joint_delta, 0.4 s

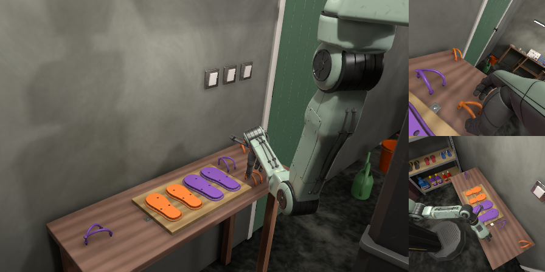R joints 38 6 96 -26 -72 57, 458 -388 859, 14 -2 -99, -1 -100 2, 59, tips 19 17 149, 30 95 150, 8 95 150, -13 48 80. Torso joints 739. Camera -122 769 1616, 54 -73 -43, -79 -62 5

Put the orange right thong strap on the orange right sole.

R500499487498514507498t500502500i500498500m500499500r500501499
